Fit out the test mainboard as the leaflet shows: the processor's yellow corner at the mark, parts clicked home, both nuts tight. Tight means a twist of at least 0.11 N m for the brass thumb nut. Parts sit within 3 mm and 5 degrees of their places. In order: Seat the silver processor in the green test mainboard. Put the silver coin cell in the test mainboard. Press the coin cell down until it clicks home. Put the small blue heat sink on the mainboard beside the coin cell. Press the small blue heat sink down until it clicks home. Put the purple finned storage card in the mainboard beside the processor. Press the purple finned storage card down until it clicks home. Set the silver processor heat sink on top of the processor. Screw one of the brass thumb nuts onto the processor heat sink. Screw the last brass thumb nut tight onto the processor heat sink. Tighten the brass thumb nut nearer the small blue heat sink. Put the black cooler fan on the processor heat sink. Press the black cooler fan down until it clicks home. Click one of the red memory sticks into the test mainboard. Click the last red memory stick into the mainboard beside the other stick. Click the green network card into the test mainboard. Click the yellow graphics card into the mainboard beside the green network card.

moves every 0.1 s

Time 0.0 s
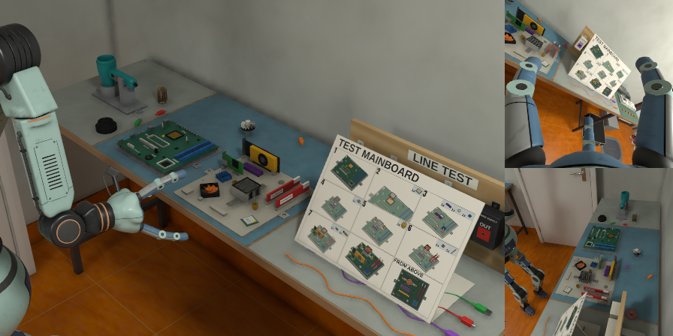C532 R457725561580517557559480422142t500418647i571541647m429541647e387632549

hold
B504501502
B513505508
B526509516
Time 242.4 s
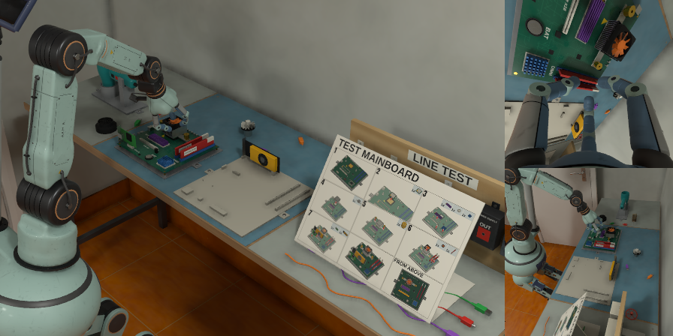C532 R445760715525589539566455560032t500476646i521512646m479512647e390662625

R560497484498502493500
R562498485496502495500
R561499485495502497500
R558500486491501502500
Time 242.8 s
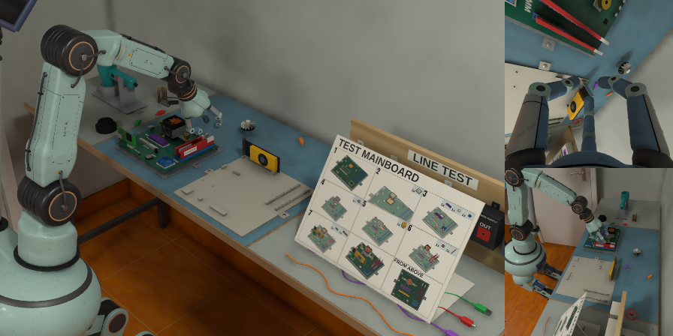C532 R471759708532588534564453561032t500476646i521512646m479512647e396664630

R552501488486501508500
R548503491484501512500
R545503491484501514500
R543504491486500515500
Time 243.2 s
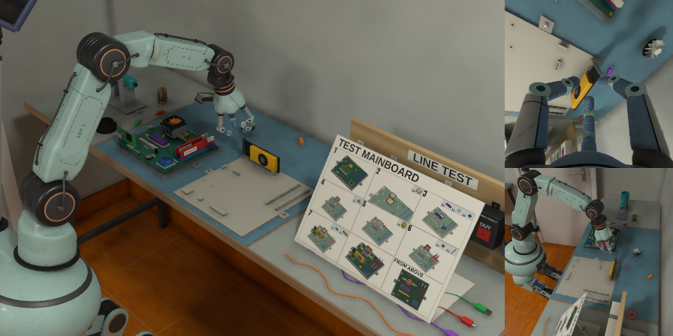C532 R492760703517598514570478568032t500476646i521512646m479512647e415675642

R541505492488500514500
R537507492491500510500
R531509492495500506500
R519511495
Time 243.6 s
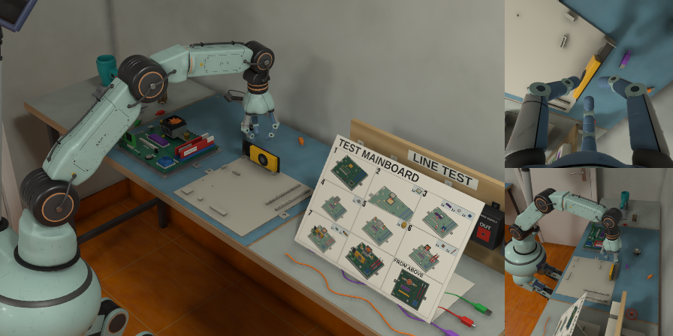C532 R508763698500600501572499569032t500476646i521512646m479512647e434694650

R509511498499501500500
R503506500
hold
R500501501
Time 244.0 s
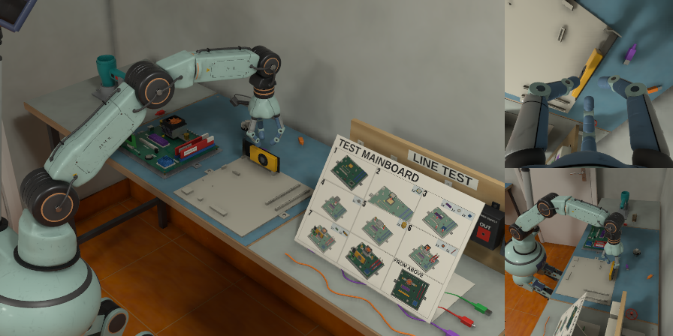C532 R510766698500600500572500569032t500476646i521512646m479512647e436697651

hold
hold
hold
R499508500
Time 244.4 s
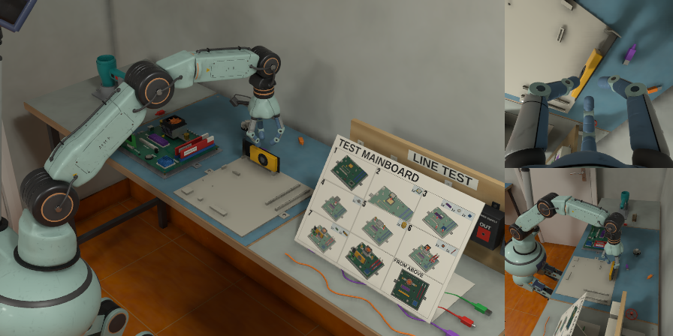C532 R510767698501600500573500569032t500476646i521512646m479512647e436697651

R499516500
R500519501
R500518501
R500513500
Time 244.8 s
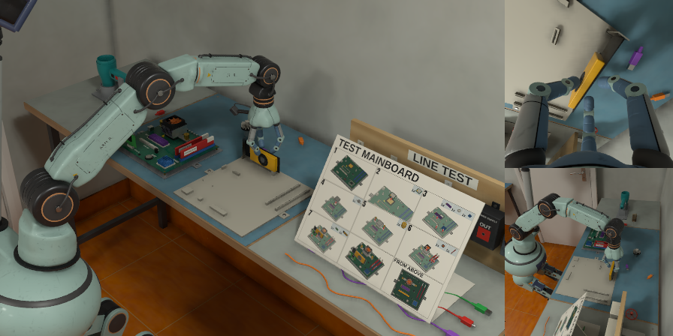C532 R510775698500600500573500569032t500476646i521512646m479512647e437698651

R499508500
hold
R500501500
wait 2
Rt500505500i497498500m504497500
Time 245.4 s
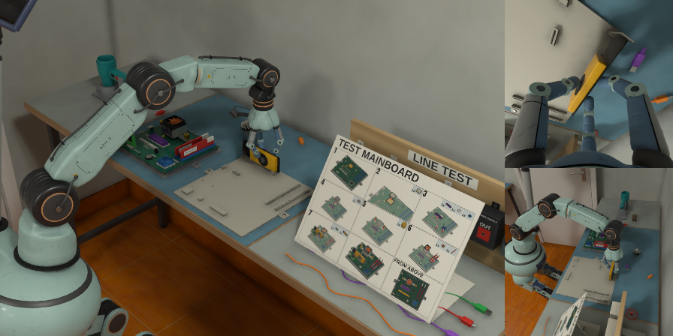C532 R510776698500600500573500569032t500476646i521512646m479512647e437698651

hold
Rt500505500i497498500m504497500
Rt500505500i497498500m505498500
Rt500502500i497498500m505497500
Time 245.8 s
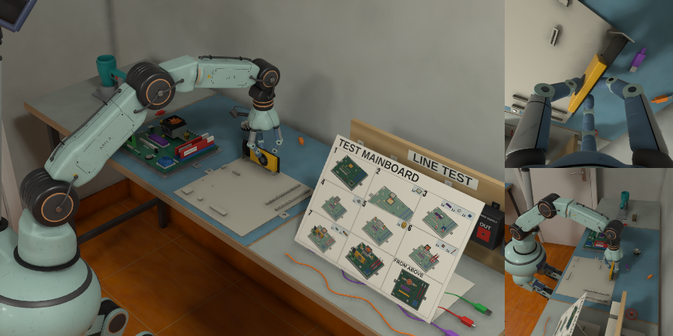C532 R510776698500600500573500569023t500481647i517510646m483510647e437698651

Rt500499500i497498501m505497500
Ri501500500m505496499
Rm506496499
Rm506496499
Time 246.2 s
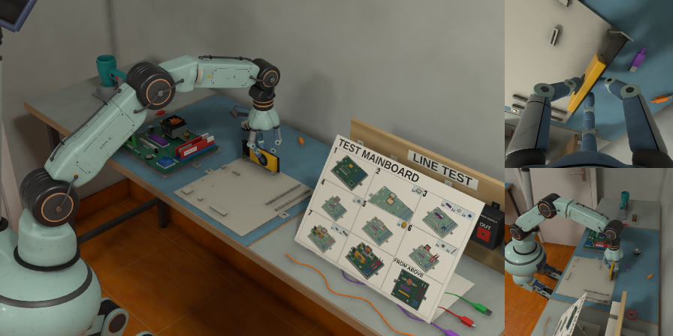C532 R510776698500600500573500569020t500479647i517510647m487508647e437698651

Rm506496499
Rm506496499
Rm506495499
Rt500502499m504496499
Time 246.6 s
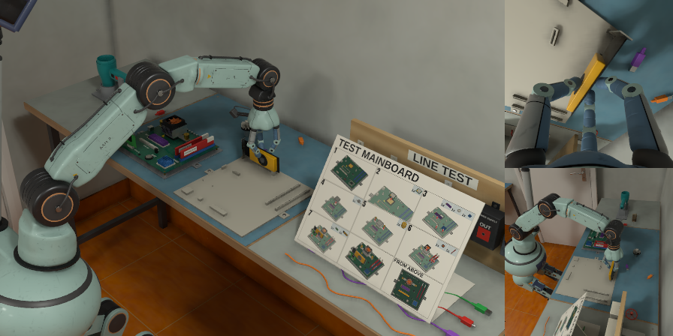C532 R510776698500600500572500569019t500479647i518510646m492507648e437698651

Rt500506498i494497498m506495496
Rt500510496i489494495m511492492
Rt500513494i487492493m514490489
hold
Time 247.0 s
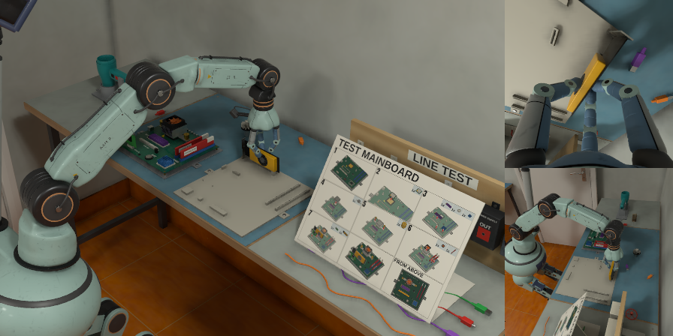C532 R510776698500600500572500569010t500480647i510507643m496506646e437698651

Rt500513495i494495497m510489492
Rt500512495
Ri495495497
hold
R500498501
R498488501
R493478502501500499500
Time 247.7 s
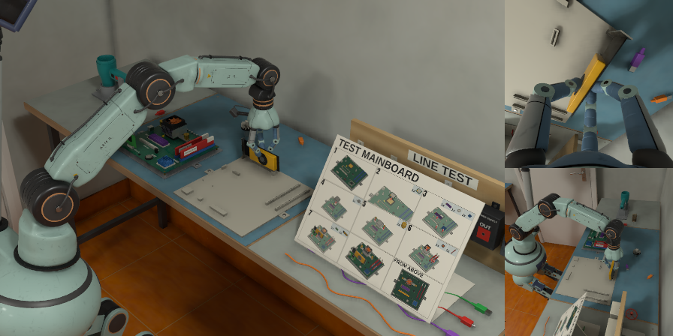C532 R509774698500600500573500569009t500481647i510506643m497506645e436697651

R479474506504500495500m508488493
R466475509507500490500
R461480510511500486500
R462486509514499484500
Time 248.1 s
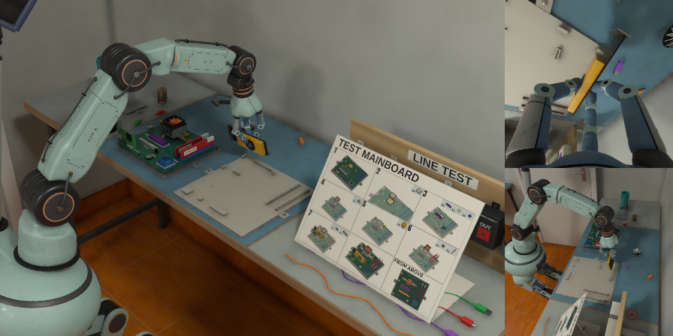C532 R498764702514598510571483568009t500480647i510506643m497506645e420680645

R463490509515499484500
R461491509516500486500
R454492512513499490500i496495497m507487493
R448492514510499495500
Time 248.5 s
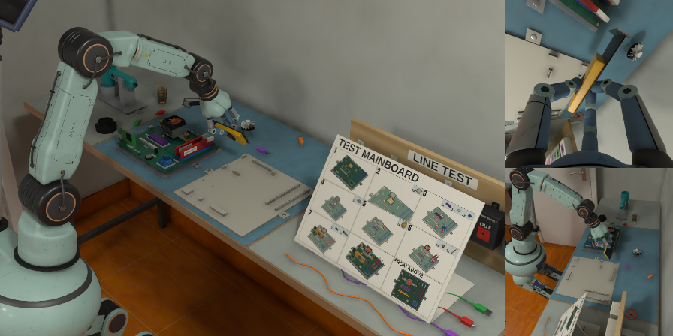C532 R481760707534589531564454562009t500480647i510506643m497506645e401667634

R445492517507499501500
R443493518504498505500
R443496518501498507500
R445498518498498509500
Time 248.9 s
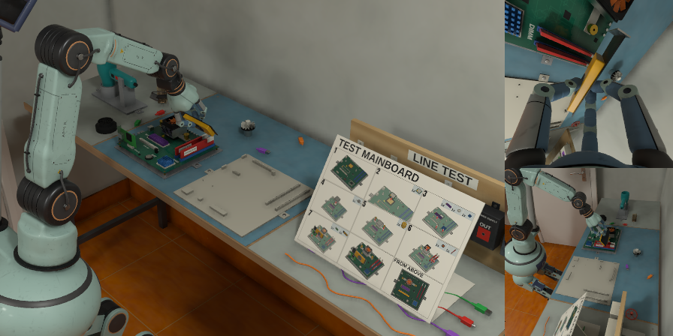C532 R456757715530588538565452559009t500480647i510506643m497506645e392663627

R451500517492499512500t500513494i497496498m506487494
R458501516487499514500
R463503515483499514500
R463505514481500513500
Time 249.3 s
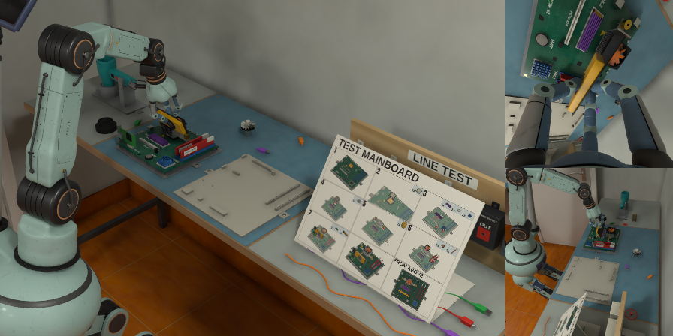C532 R436757722514596523570475566009t500480647i510506643m497506646e394664633

R464509514482500511500
R466514514485500509500
R472520511490500506500
R480523507495500503500
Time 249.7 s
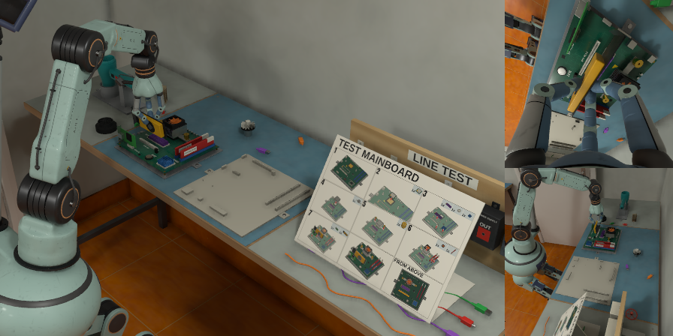C532 R422763727502600501572498569009t500480647i510506643m497506646e396670647

R489519503
R496514501t500514493i498496498m505486493
R500507501
R500503500
